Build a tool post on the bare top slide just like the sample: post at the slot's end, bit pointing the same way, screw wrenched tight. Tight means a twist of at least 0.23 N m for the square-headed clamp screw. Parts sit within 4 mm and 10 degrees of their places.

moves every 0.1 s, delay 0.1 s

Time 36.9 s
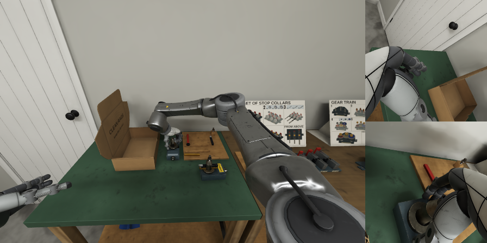C529 R485631412499600501569500573069t512508634i526593635m507593635r489543571e545551364 L416580307545529585587463467104t509510633i525388635m506387635r489387631e369611210

R501489498
R501479499
R500471499
R500467499
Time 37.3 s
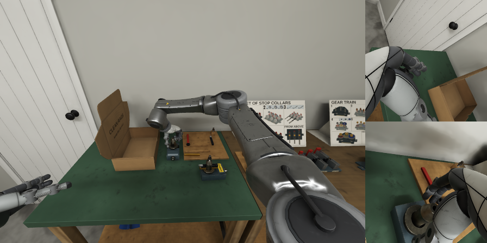C529 R485625412499600501569500573069t512508634i525593635m507593635r489543571e546549363 L416580307545529585587463467104t509510633i525388635m506387635r489387631e369611210

R500471499
R500479499
R500489499
hold
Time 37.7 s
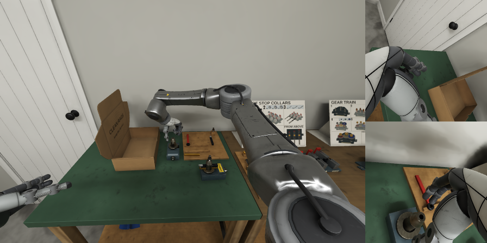C529 R485615412499600501569500573069t512508634i525593635m507593635r489543571e547543363 L416580308545529585587463467104t509510633i525388635m506387635r489387631e369611210

R501498499
hold
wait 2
Ri500501500m499499500
Rt499496500i498506501m499488498
